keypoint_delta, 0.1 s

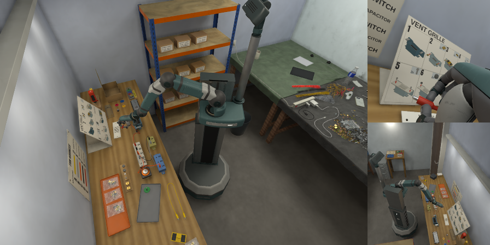R -484 1145 974, -34 93 -13, -92 -30 25, 1, tips 18 35 106, 19 56 107, 7 45 63. Base. Camera 1311, 0 75 67, 100 0 0

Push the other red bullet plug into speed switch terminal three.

R518476469494500520502502513t502515491i503486491m500500500 B500500500
